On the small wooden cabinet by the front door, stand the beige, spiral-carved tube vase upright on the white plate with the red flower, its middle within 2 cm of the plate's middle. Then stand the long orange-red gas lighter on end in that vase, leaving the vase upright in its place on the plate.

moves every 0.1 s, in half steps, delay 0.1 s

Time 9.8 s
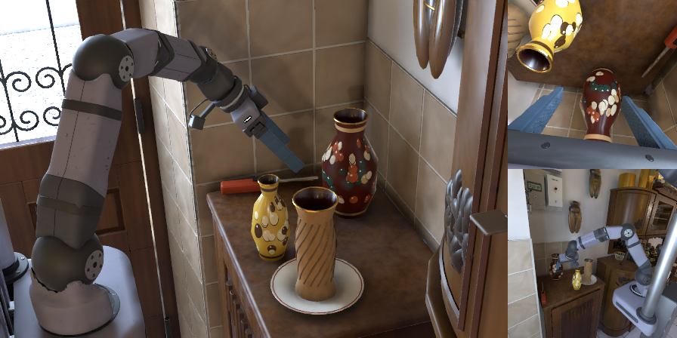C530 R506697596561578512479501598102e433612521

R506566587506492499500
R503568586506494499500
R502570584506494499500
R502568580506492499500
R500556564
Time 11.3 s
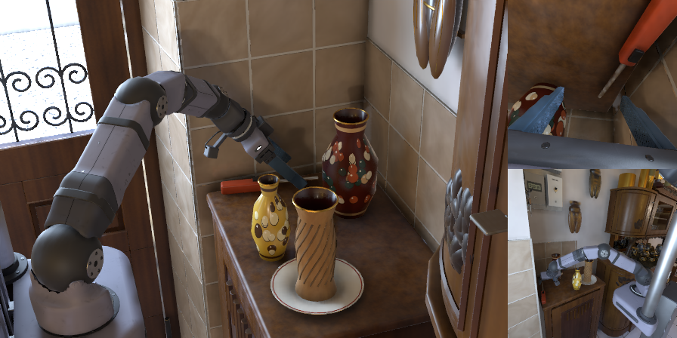C530 R509729628561576522472495596099e441644548

R508536502
R505528501
R505522501
R505522501
R504514502
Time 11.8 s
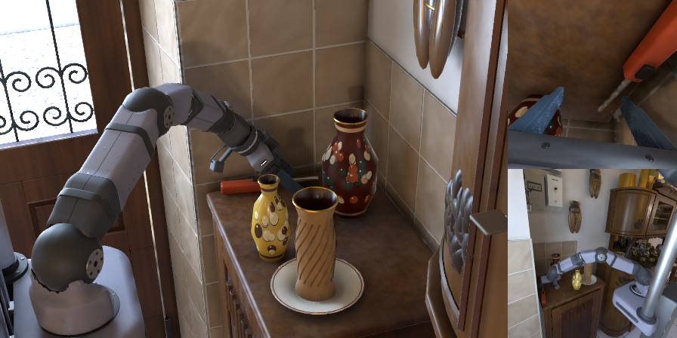C530 R511736629561576522471495596099e442648550

hold
hold
R498500501500500500460
R498500501500500500460
R500500500500500500460
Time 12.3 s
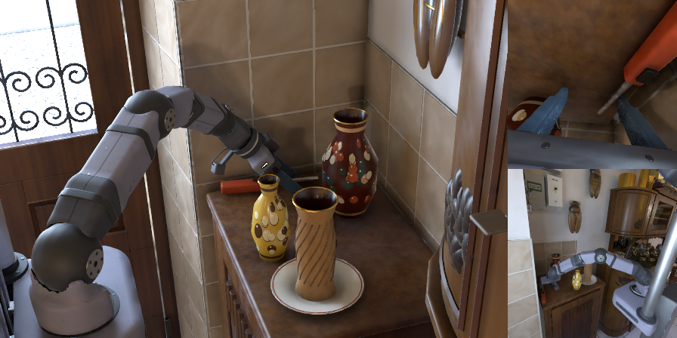C530 R511738629561576522471495596070e443649550

R500500500500500500460
R500500500500500500460
R499500498500500500480
hold
hold
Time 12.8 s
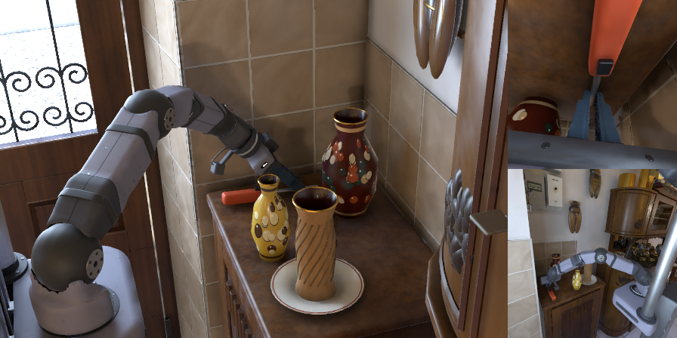C530 R511737629561576522471495596009e443649550

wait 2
R501502490498506501500
R500502479496512500500
R497502471495518499500
R497502467495520499500
R499502470495518499500
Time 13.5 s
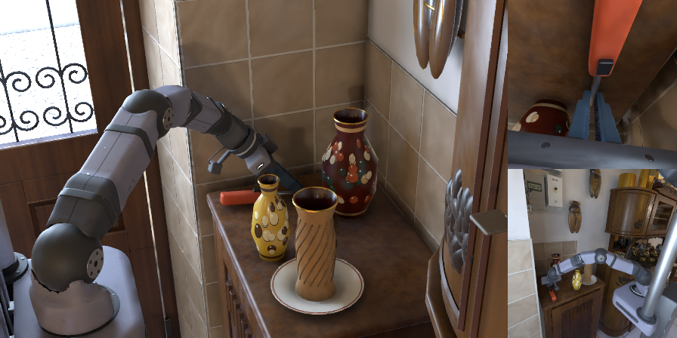C530 R511737624563576515480497598009e442649550

R499502478496512500537
R500502488497506499500
hold
hold
R498496501500500500514
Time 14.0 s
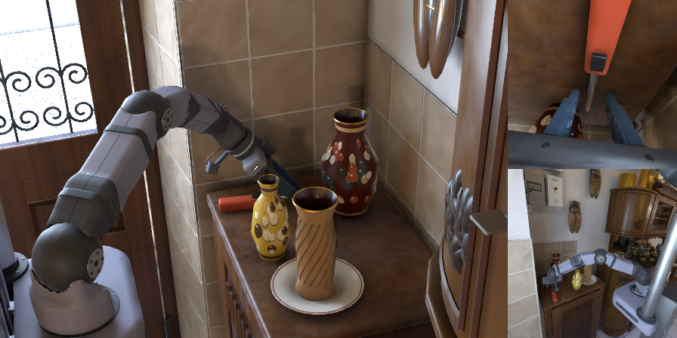C530 R511738620564576508488500599046e441650551

R490480499
R477462497500500496500
R449462492499500491500
R421474488500502488500
R409482486499500487500
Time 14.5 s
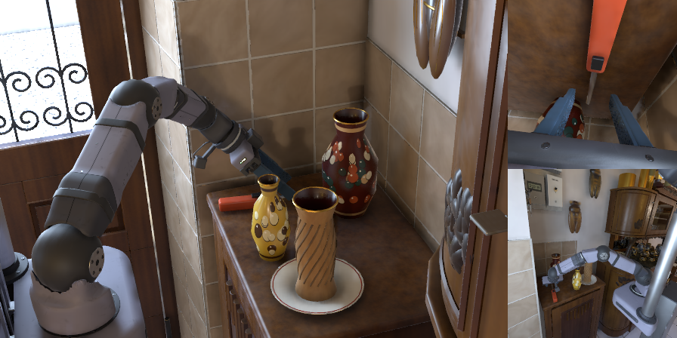C530 R503731619567574508488500599060e437644550

R408486484499500487500
R409488486501500486500
R410488487501500486500
R411488494501502486500
R414490499501502486500
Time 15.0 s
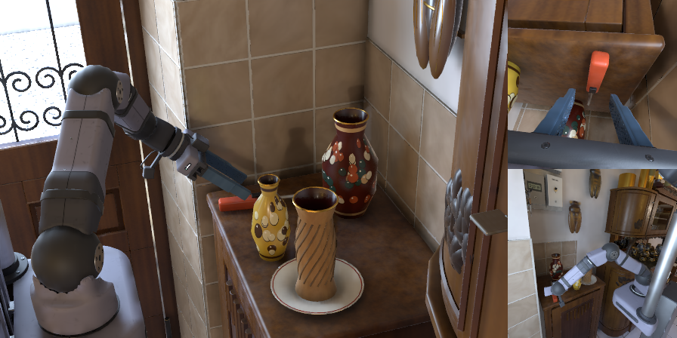C530 R478727615577564509488500599060e422636548

R431494501500500488500
R450496501500500493500
R475498501
hold
R500500500500500500500
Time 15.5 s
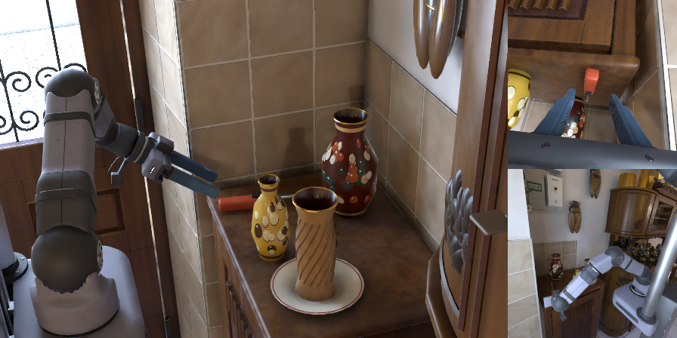C530 R464726615581558509488500599060e411637549

hold
R499504498500500500496
R501520495
R501536490500500500496
R508542493
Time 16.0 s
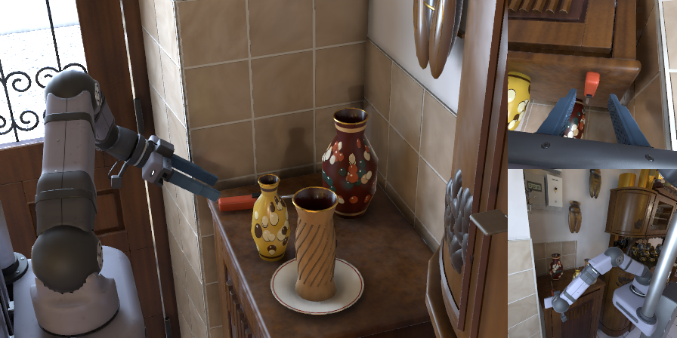C530 R464728614581557509489500599053e411638550

R514538496500500500496
R516530500
R514522501
R507512500
hold
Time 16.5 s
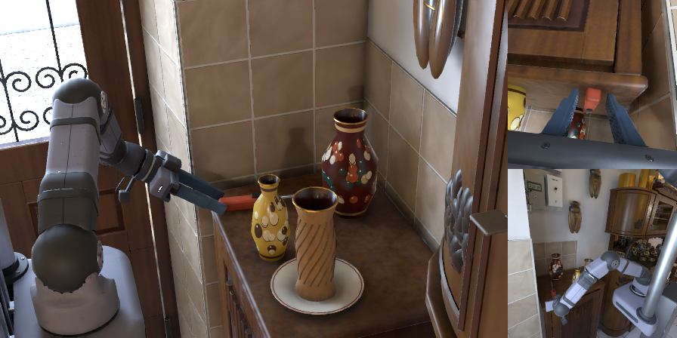C530 R467737614581557509489500599049e413643552

hold
R500500500500500500460
R500500500500500500460
R500500500500500500460
hold
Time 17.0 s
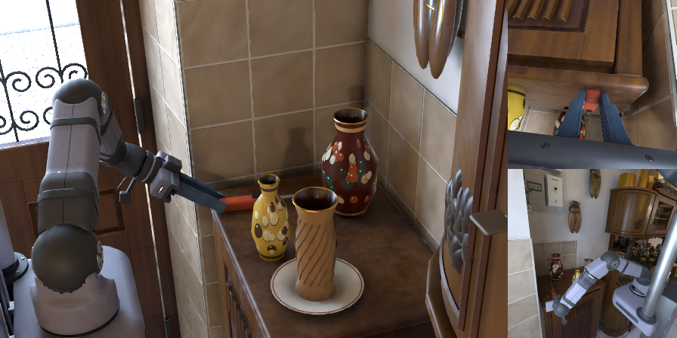C530 R467737614581557509489500599026e413643553

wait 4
R496472500501502502500
R493442500505504504500
R484418496510508513500
R476408491515512519500
R479408487519516521500
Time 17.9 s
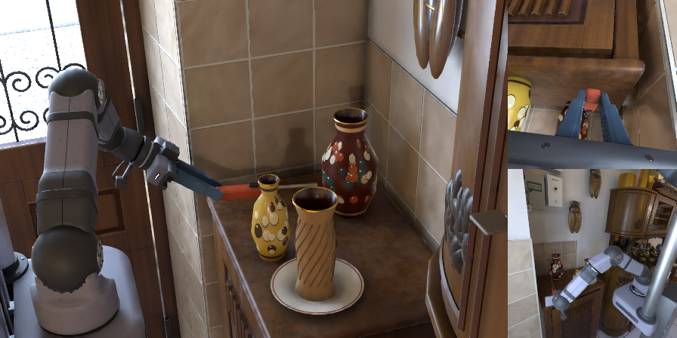C530 R465724613578562509493494600026e413631545

R486414480520520523500
R499418475520522523500
R514418471520522523500
R527416463519524521500
R536416458518524520500
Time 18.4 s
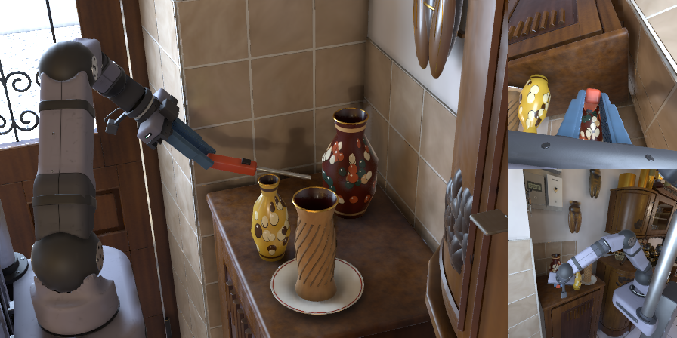C530 R463703608565575510512478597026e417617532

R542418457520526519500
R547418457520526519500
R547418457520524519500
R546420455520524519500
R543422454520524519500
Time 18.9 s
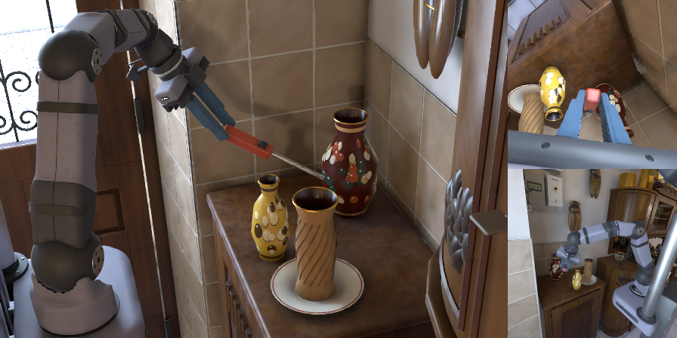C530 R475681596551585511539466586026e423608515

R541422455520524519500
R540424456522524518500
R540426456523524519500
R540426454523524519500
R540426454522524518500
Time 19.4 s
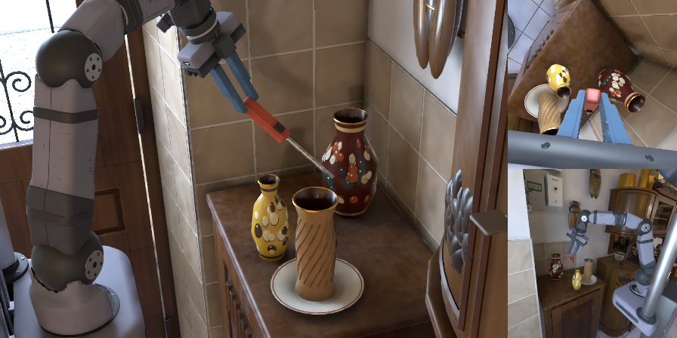C530 R486660584537591519563460567026e425604503

R540430454522524518500
R539432452520524519500
R540436449521524520500
R542442448521524520500
R540448445521524520500
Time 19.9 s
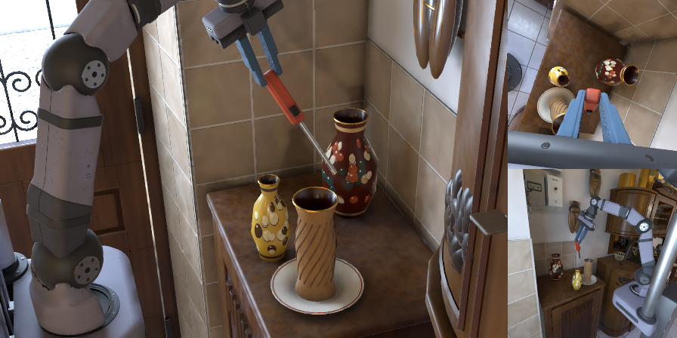C530 R496641571525592531583463542026e429604499

R535456445521524520500
R534464446521524520500
R533472444519524521500
R532482443517522522500
R532490443517522522500
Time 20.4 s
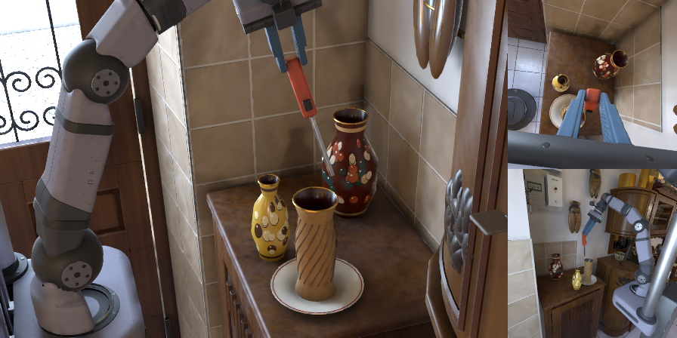C530 R506630556515589544596476516026e437605496

R530496444518522524500
R526500446516522523500
R522506457514516520500
R515508470511512515500
R508504486
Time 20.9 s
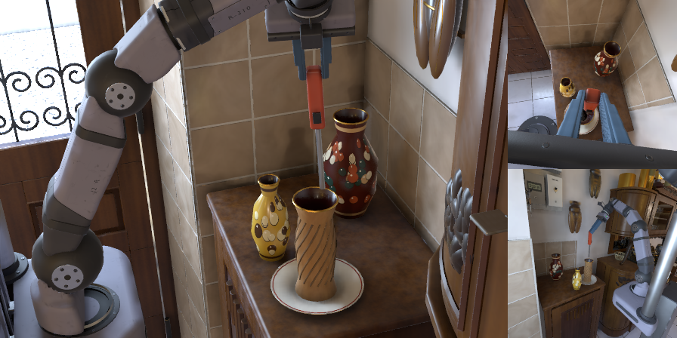C530 R514629542505583556600497496026e445607491

hold
R498500501
hold
R500504500
R497526499
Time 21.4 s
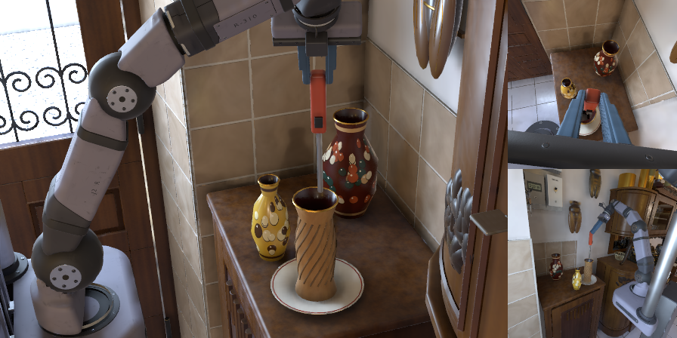C530 R515629541504582557600500493026e446607490

R496552500
R493576500
R493592500
R496600500
R496602500
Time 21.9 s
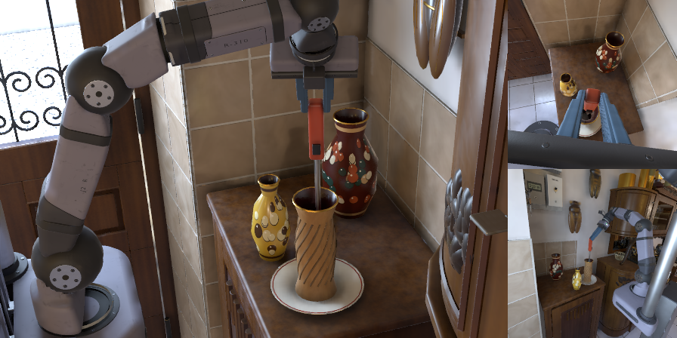C530 R514645541504582558600500493026e438604489

R497602499498502501500
R499600498
R498596497
R499586498
R499564498
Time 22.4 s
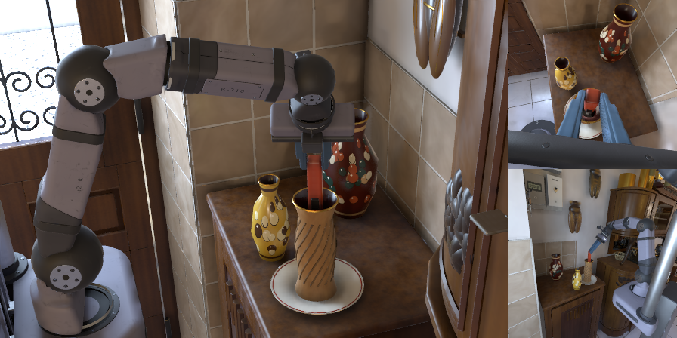C530 R513672541505582557600500492026e436604488

R497542499
R499528498
R500522500
R500514500
hold
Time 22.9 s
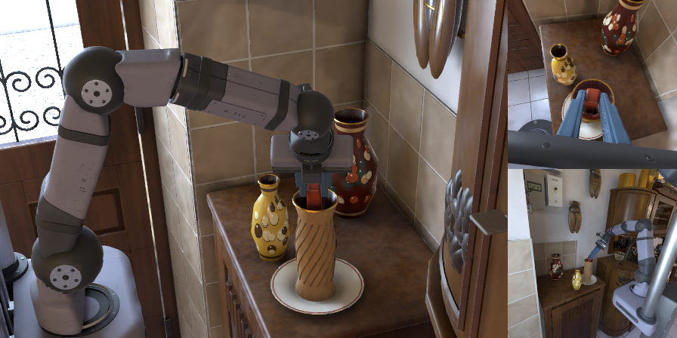C530 R513684541505582557600500492026e438605489

hold
hold
R500506500498498501515
hold
hold
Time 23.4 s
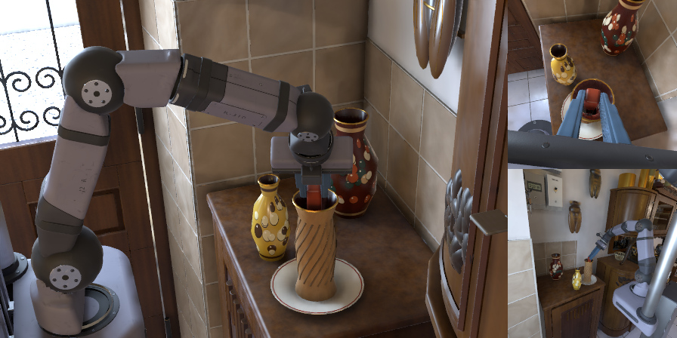C530 R513684541505582557600499492030e438605489

hold
R499496498500500500504
R500480493
R501462486500500500528
R499444478
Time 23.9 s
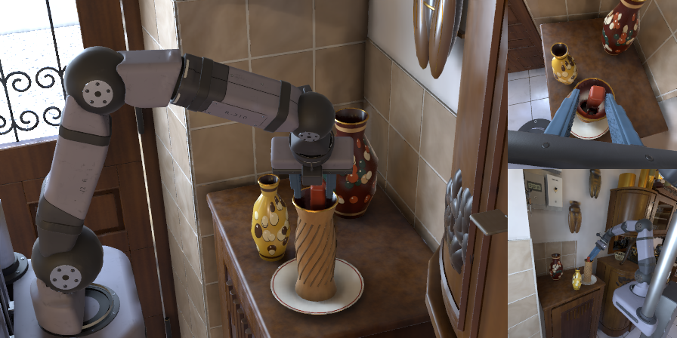C530 R513683540504582557600500493045e438605489

R497430471500500500529
R496426470
R497432471501500502528
R499446478
R500462484500500500500
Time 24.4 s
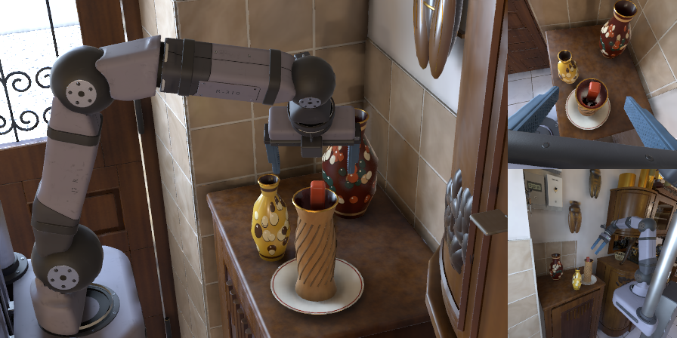C530 R513664532504582557600500493128e434603486

R500480493
R499494498
hold
hold
hold
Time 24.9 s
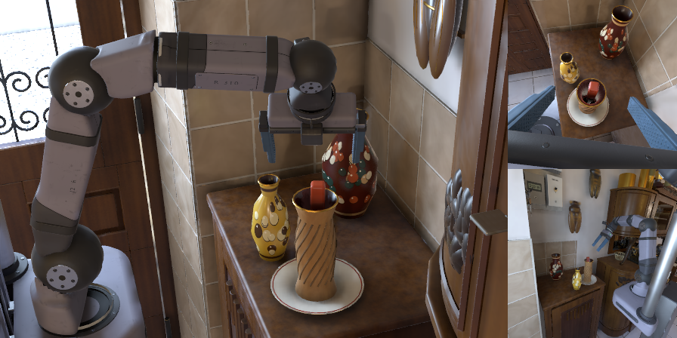C530 R513661531504582557600500493128e434603486

hold
hold
hold
hold
hold
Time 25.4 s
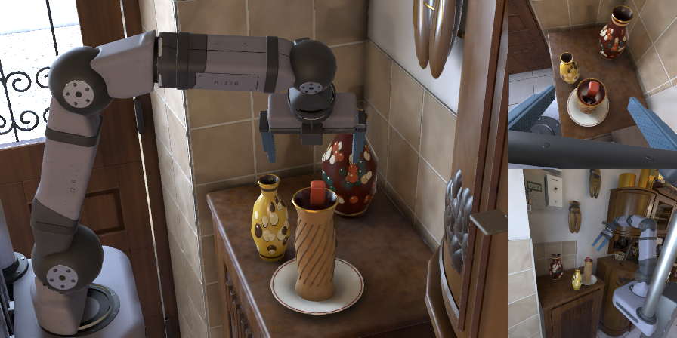C530 R513661531504582557600500493128e434603486

done
